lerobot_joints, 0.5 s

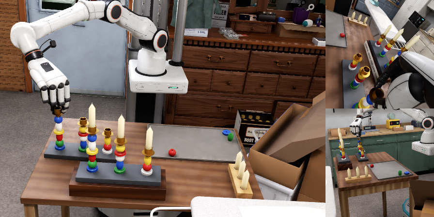R joints 48 54 48 8 101 -129, 625 -407 202, 0 6 -100, 71 70 4, 7, tips 14 46 177, 27 85 178, 9 64 98, -14 59 87, -31 59 79. Torso joints 536. Camera 1935 -219 874, -88 14 -45, 12 99 8
{"j1.pos": 47.6, "j2.pos": 53.6, "j3.pos": 48.4, "j4.pos": 8.2, "j5.pos": 101.1, "j6.pos": -129.0, "grip.pos": 5, "thumb_x.pos": 13.6, "thumb_y.pos": 45.8, "thumb_z.pos": 176.7, "index_x.pos": 26.9, "index_y.pos": 85.3, "index_z.pos": 177.9, "middle_x.pos": 9.5, "middle_y.pos": 63.6, "middle_z.pos": 98.3, "ring_x.pos": -14.4, "ring_y.pos": 58.7, "ring_z.pos": 87.4, "little_x.pos": -31.2, "little_y.pos": 58.5, "little_z.pos": 79.0, "t1.pos": 535.7}

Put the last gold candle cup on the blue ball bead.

{"j1.pos": 47.6, "j2.pos": 53.7, "j3.pos": 48.2, "j4.pos": 8.2, "j5.pos": 101.2, "j6.pos": -128.9, "grip.pos": 11, "thumb_x.pos": 18.7, "thumb_y.pos": 41.0, "thumb_z.pos": 175.9, "index_x.pos": 21.8, "index_y.pos": 91.6, "index_z.pos": 177.9, "middle_x.pos": 9.5, "middle_y.pos": 63.6, "middle_z.pos": 98.4, "ring_x.pos": -14.4, "ring_y.pos": 58.8, "ring_z.pos": 88.3, "little_x.pos": -30.2, "little_y.pos": 57.5, "little_z.pos": 80.0, "t1.pos": 535.7}
